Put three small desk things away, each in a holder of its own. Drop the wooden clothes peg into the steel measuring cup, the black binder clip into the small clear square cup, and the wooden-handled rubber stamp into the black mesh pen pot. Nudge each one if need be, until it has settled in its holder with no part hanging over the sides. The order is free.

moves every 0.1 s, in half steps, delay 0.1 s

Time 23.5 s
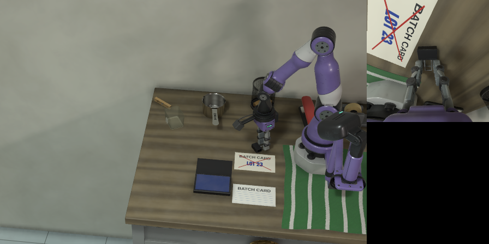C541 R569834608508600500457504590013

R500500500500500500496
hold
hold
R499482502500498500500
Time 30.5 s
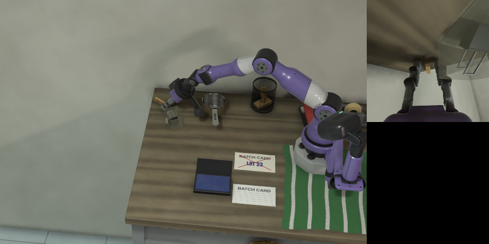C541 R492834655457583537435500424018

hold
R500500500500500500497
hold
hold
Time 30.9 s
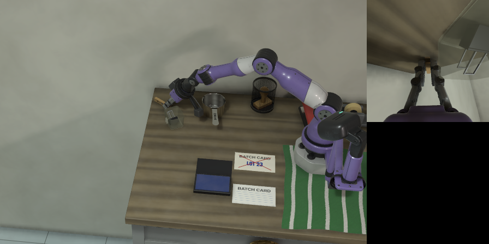C541 R492834655457583537435500424008

R501484498
R505466496497502498500
R516450494487504491500
R529440493480504484500
R540434491478506480500
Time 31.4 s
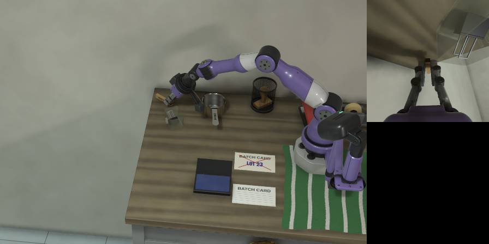C541 R493829655459584535434500425009

R548436490477506477500
R561440489475504476500
R570446487477504474500
R578456486478504472500
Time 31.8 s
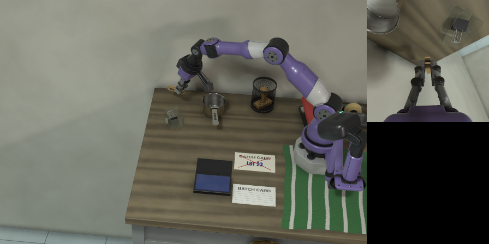C541 R504813652476595520431497428009

R583466485478502472500
R590482486478504472500
R588496485478506472500
R570508487483504476500
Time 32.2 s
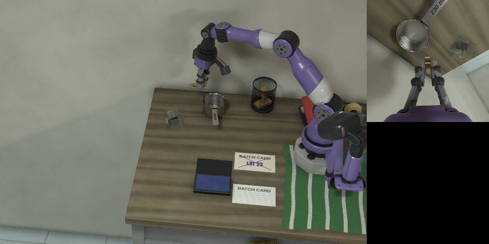C541 R522806649495600504429499430009

R546516493488504482500
R522512496
hold
R502500501
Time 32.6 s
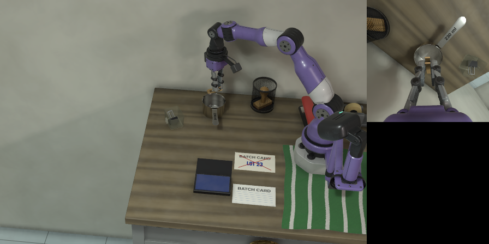C541 R533808648507600495427502432009

hold
R500504500
R500520500
R500536500
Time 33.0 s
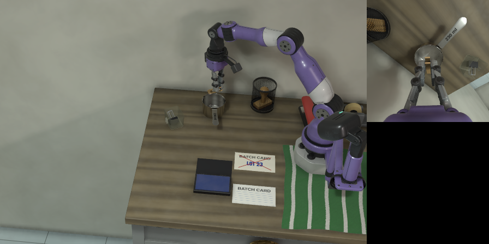C541 R533808648508600495427502432009

R500548500
R500552500
R500544500
R500534500501500503500
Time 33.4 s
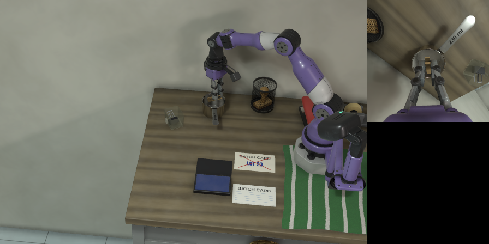C541 R533818648508600495427502432009

R501528498510500510500
R502522497519500518512
R501512498515498513500
R500502500507500505500
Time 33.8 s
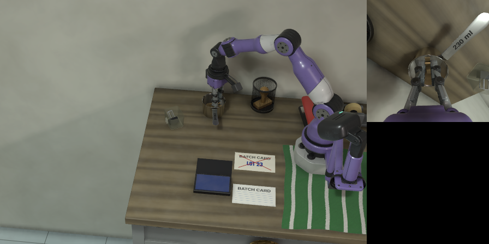C541 R533825647501600502426502432009

R500500500
R500500500500500500500
hold
hold
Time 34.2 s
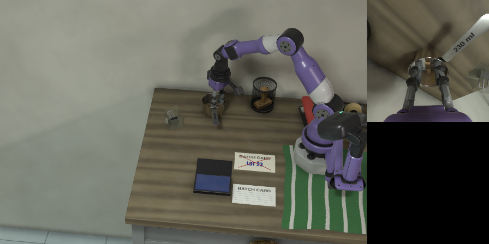C541 R533825647498600505427502432021

hold
R501488498
R501472498
R500452500
R500436500500500500540
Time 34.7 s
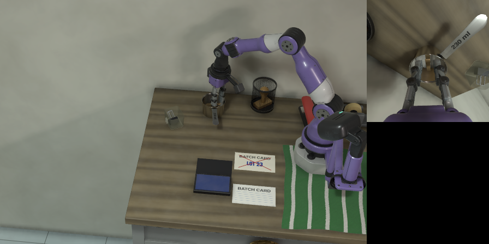C541 R533821647498600505427502432021

R501426498500500500540
R501428498500500500540
R500442500500500500540
R498460499498500499540
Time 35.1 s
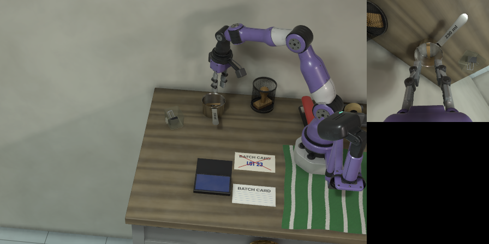C541 R533806647498600505427502432034

R498480499498500499537
hold
hold
hold
